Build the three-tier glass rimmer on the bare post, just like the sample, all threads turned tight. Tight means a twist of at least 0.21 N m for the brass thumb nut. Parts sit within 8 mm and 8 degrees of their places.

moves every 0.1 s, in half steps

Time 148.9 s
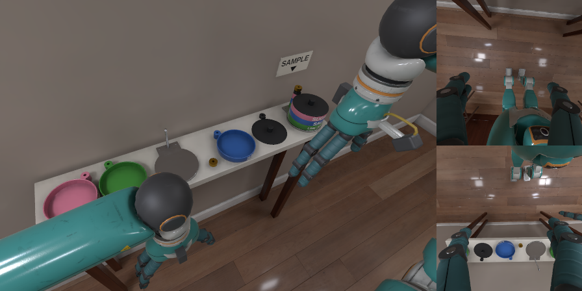C549 R555583313500600500413500451126t500425646i512574647m488574647e624551310 L487628284500600500588500548126t500575645i512426647m488426647e423582245

hold
Lt500502499i500498499m500498499
Lt500510494i500490495m500490495
Lt500519488i500480489m500480489
Lt500523483i500476484m500476484
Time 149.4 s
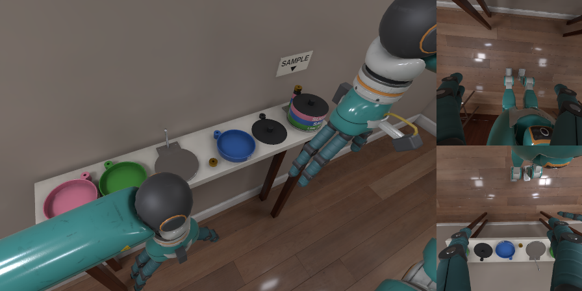C549 R555583313500600500413500451126t500425646i512574647m488574647e624551310 L487628284500600500587500548126t500589638i512412640m488412640e423582245

Lt500518485i500481486m500481486
Lt500510491
Li500495496m500495496
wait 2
Rt500498499i500503499m500503499
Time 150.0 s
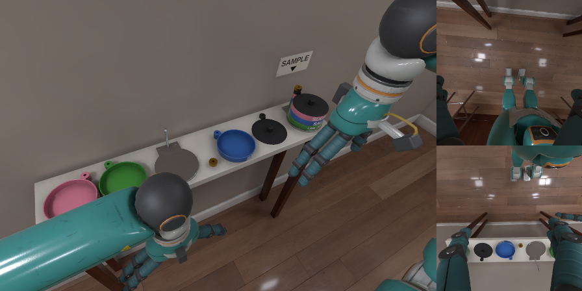C549 R555583313500600500413500451126t500425646i512574647m488574647e624551310 L487628284500600501587500548126t500602626i512398628m488398628e423582245

Rt500490494i500510495m500510495
Rt500481487i500520488m500520488
Rt500477483i500524484m500524484
Rt500482485i500519486m500519486
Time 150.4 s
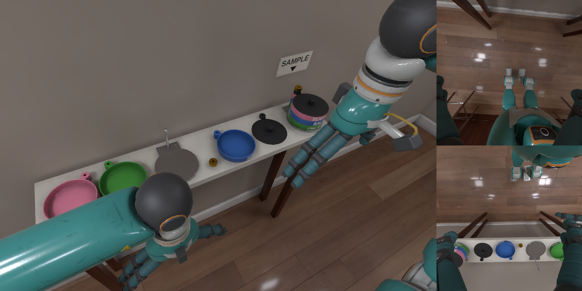C549 R555583313500600500413500451126t500404632i512595634m488595634e624551310 L487628284500600501587500548126t500602626i512398628m488398628e423582245

Rt500490491
Ri500505496m500505496
hold
hold
B504500500
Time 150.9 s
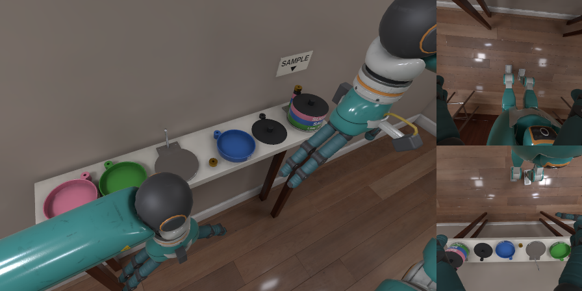C549 R555583313500600500413500451126t500398626i512602629m488602629e624551310 L487628284500600501587500548126t500602626i512398628m488398628e423582245

B514501499
B527503498
B540504498
B551505498
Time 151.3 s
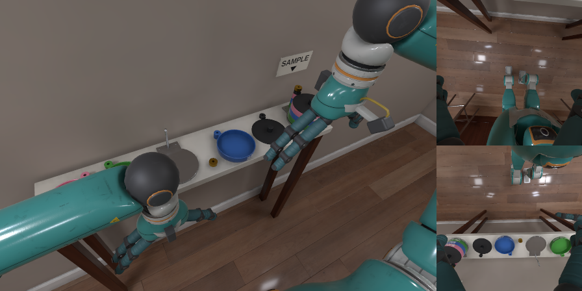C549 R548582323500600500413500451126t500398626i512602629m488602629e619551318 L480628294500600501588500548126t500602626i512398628m488398628e418582254

B558506497
B562506496
B562506496
B559506497
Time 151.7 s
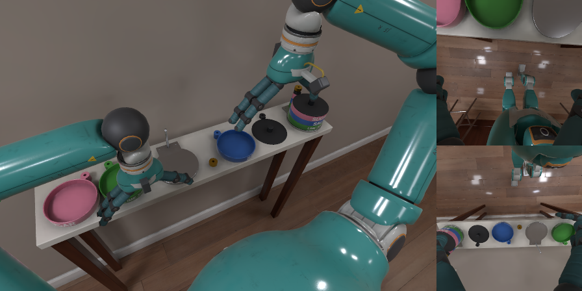C549 R535583343500600500412500452126t500398626i512602629m488602629e605551339 L467628315500600500588500547126t500602626i512398628m488398628e403582277

B554506497
B545505498
B533503498
B520502499
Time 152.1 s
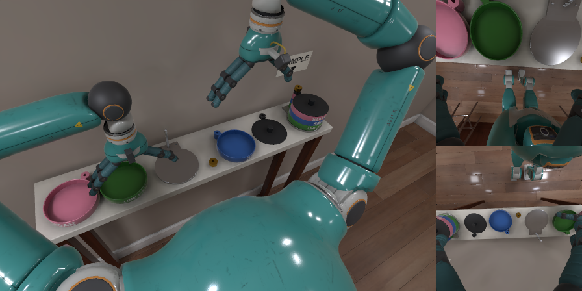C549 R523583361500600500412500453126t500398626i512602629m488602629e594551355 L456629333500600500589500547126t500602626i512398628m488398628e392582294

B508501499
hold
hold
hold
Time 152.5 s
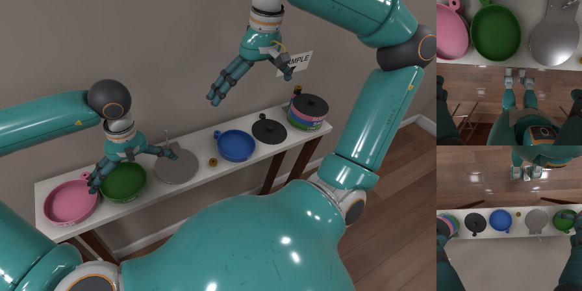C549 R524583361500600500412500453126t500398626i512602629m488602629e593551357 L456628333500600501589500546126t500602626i512398628m488398628e391582296

hold
hold
hold
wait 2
R504500504
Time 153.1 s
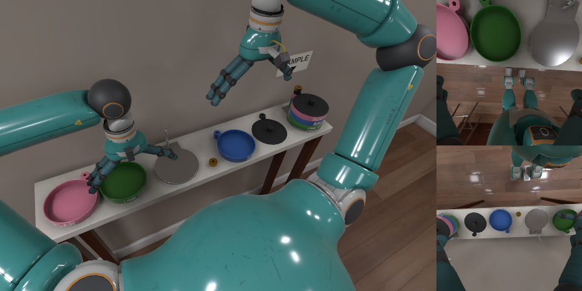C549 R524583361500600500412500453126t500398626i512602629m488602629e593551357 L456628333500600501589500546126t500602626i512398628m488398628e391582296

R511500511502496502500
R517502517504494502500e518504495
R523504523504492502500e524504491
R530504531506490502500e530508492
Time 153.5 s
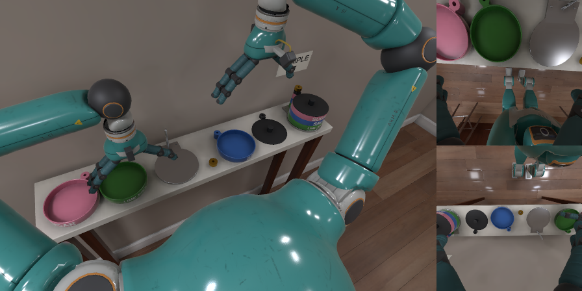C549 R527583365499600502414500450126t500398626i512602629m488602629e596552356 L456628333500600501589500546126t500602626i512398628m488398628e391582296

R536506536506488504500e536514494
R544508540506484504500e540518492
R548512544506482504500e544524492
R552516545506478502500e546528496
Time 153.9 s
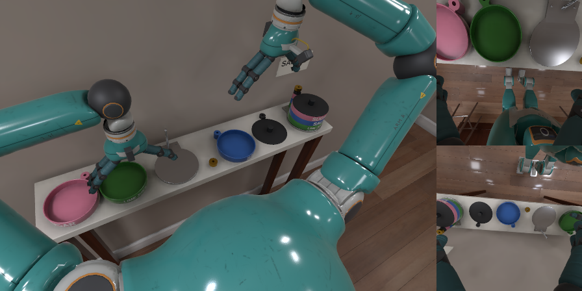C549 R536585373495600506420500440126t500398626i512602629m488602629e605557355 L456628333500600500589500546126t500602626i512398628m488398628e391582296

R554522547506474502500e546532498
R556530547506472502500e548540500
R554538547504468502500e546546504
R550546545502462502500e542552508
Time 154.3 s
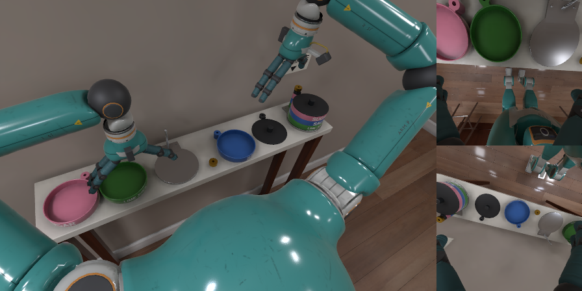C549 R546590382492599508432501427126t500398626i512602629m488602629e615565355 L456628333500600501589500546126t500602626i512398628m488398628e391582296

R544554542502458500500e537556512
R536562540502454500500e531560518
R526566537500448500500e525562523
R512572531500444500500
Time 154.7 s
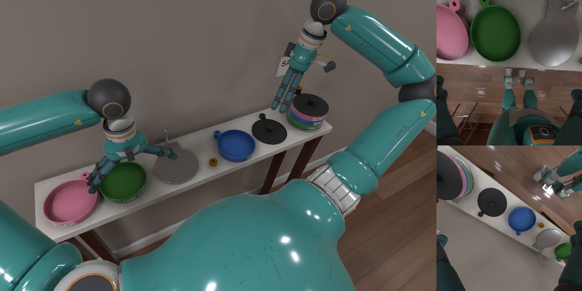C549 R555604392488599505464501407126t500398626i512602629m488602629e622578359 L456628333500600501589500546126t500602626i512398628m488398628e391582296

R499574526500440500500e508562532
R487576523500436500500e500562536
R475572517502434500500e488558541
R466574510502432498500e480556543
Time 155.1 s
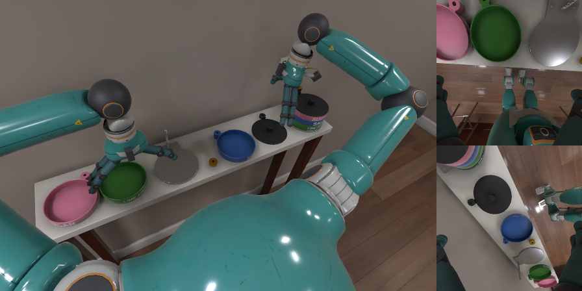C549 R553620397487599499510501401126t500398626i512602629m488602629e622592367 L456628333500600500589500546126t500602626i512398628m488398628e391582296

R458568504504430498500e470550546
R452562500504428498500e466542544
R448556495504430498500e460534542
R445548491506432498500e458530542
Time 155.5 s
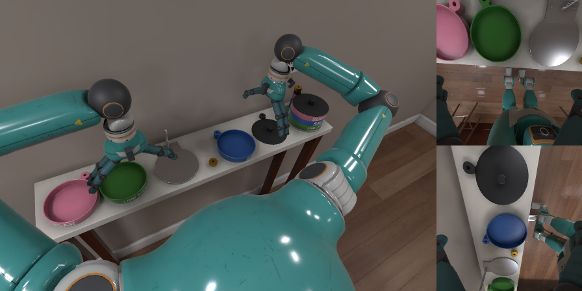C549 R543634397490599496559502420126t500398626i512602629m488602629e615601376 L456628333500600501589500546126t500602626i512398628m488398628e391582296

R447544489506434496500e456522538
R451538488506438496500e458514532
R455532486506444496500e459510528
R459526486506450496500e463504524
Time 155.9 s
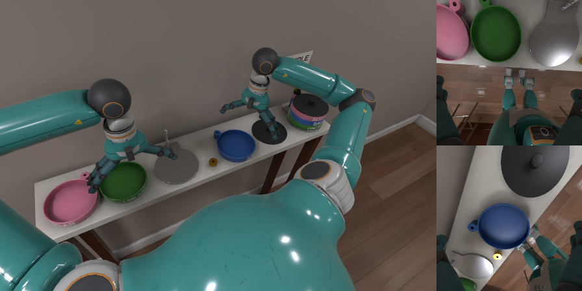C549 R533641394495600496587503451126t500398626i512602629m488602629e605605384 L456628333500600501589500546126t500602626i512398628m488398628e391582296

R463522486506456496500e463504522
R469516488504462498500e469506518
R477514489504470498500e479502511
R484510493504478498500e480500509
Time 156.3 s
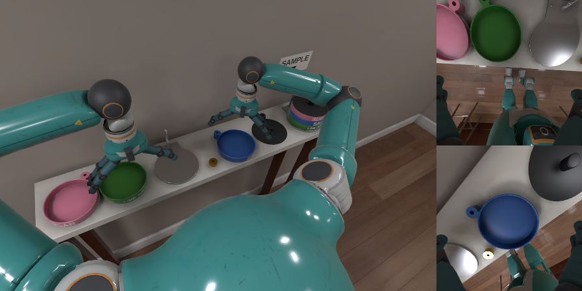C549 R526646391499600499598501483126t500398626i512602629m488602629e598606388 L456628333500600500589500546126t500602626i512398628m488398628e391582296

R488506495502484498500e486498507
hold
hold
hold
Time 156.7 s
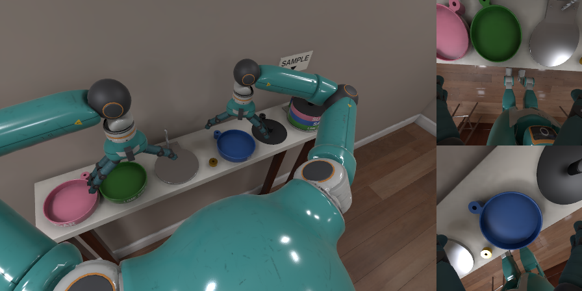C549 R524647391500600500599500490126t500398626i512602629m488602629e597606388 L456628333500600501589500546126t500602626i512398628m488398628e391582296

L485514511500510500500t500497503i500504503m500504503
L467530524500524500500t500488510i500513509m500513509
L452544535500544500500t500488510i500513509m500513509
L444552541500562500500t500492506i500511507m500511507
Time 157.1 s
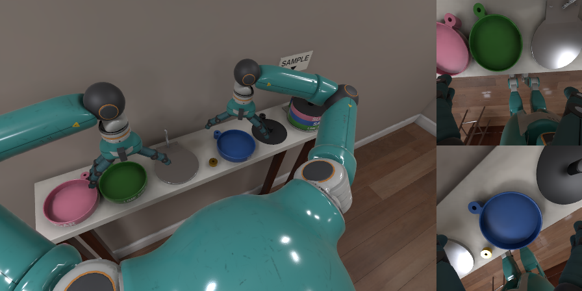C549 R524647391500600500599500490126t500398626i512602629m488602629e597606388 L451632337500600500594500535126t500596632i512405634m488405634e388587295

L440556543500568500500i500497497m500497497
L440554543500566500500t500497502i500503501m500503501
L452544535500548500500e494526494
L465534526500530502500e496514496
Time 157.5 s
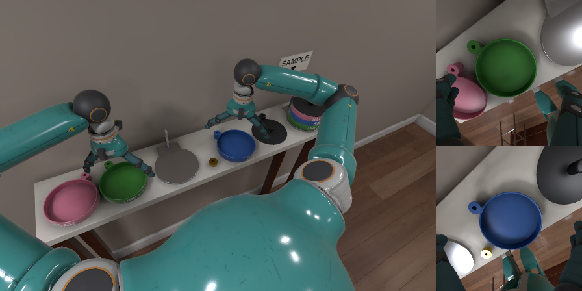C549 R524647391500600500599500490126t500398626i512602629m488602629e597606388 L438645347500600499599499486126t500589637i512411637m488411637e385596293

L481518513502516502500
L494506504
hold
hold
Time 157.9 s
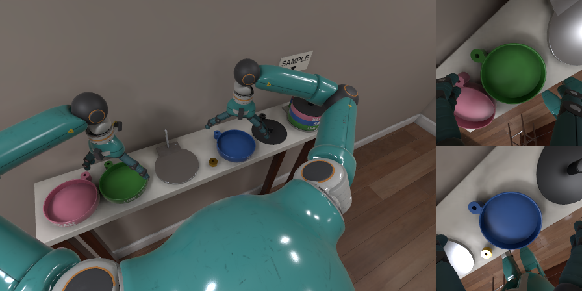C549 R524647391500600500599500490126t500398626i512602629m488602629e597606388 L435647349500600500598500479126t500588637i512413638m488413638e385597292

hold
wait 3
L508524500500502498500
L516548497
L514558497498502500500
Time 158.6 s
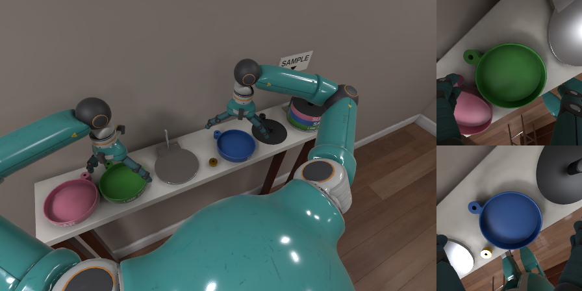C549 R524647391500600500599500490126t500398626i512602629m488602629e597606388 L437652348500600500598500478126t500588637i512413638m488413638e385600293

L506548500
L500530500
hold
hold
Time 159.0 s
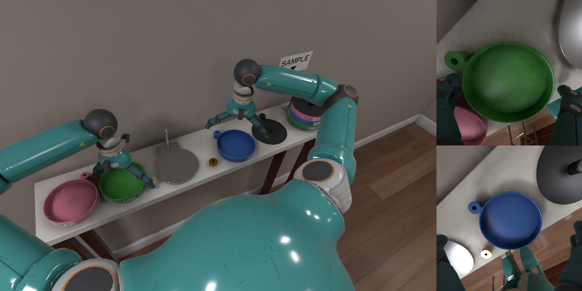C549 R524647391500600500599500490126t500398626i512602629m488602629e597606388 L437659348500600499597500478126t500588637i512413638m488413638e385603294

hold
Lt500492505i500507505m500507505
Lt500489507i500511507m500511507
Lt500489507i500511507m500511507
Lt500490505i500511505m500511505
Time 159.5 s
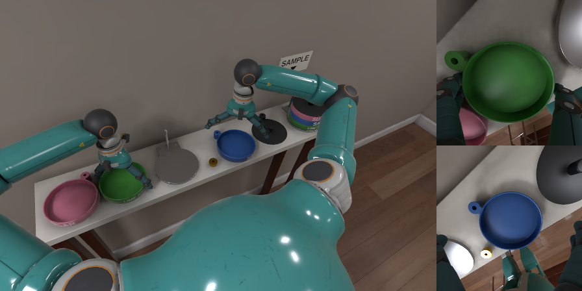C549 R524647391500600500599500490126t500398626i512602629m488602629e597606388 L437659348500600500597500478126t500579643i512421644m488421644e385603294

Lt500493502i500511503m500511503
Lt500495502i500505502m500504502
Lt500485505i500510504m500510504
Lt500475507i500515505m500516505
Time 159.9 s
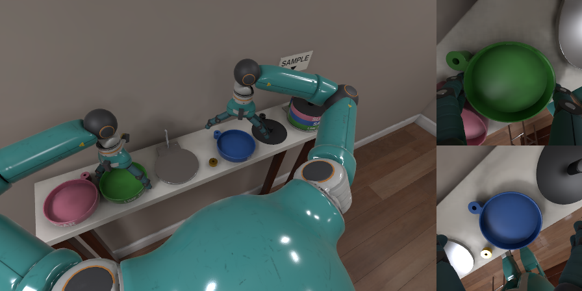C549 R524647391500600500599500490126t500398626i512602629m488602629e597606388 L437659348500600500598500478126t500578644i512424645m488424645e385603294

L508488502i500517505
L520466505t500469507i500525506m500526506
L545446514500504500500t500470507
L573438522500514500500
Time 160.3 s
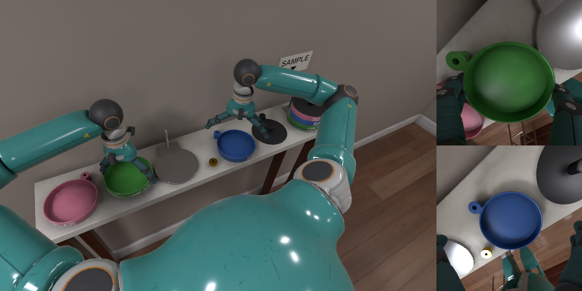C549 R524647391500600500599500490126t500398626i512602629m488602629e597606388 L442652349500600499597500477126t500576644i512426645m488426645e387601298

L592438527500528500500e552468575
L598440527498540500500e562468579
L598440527498540500500e572464576
L598440527500530500500
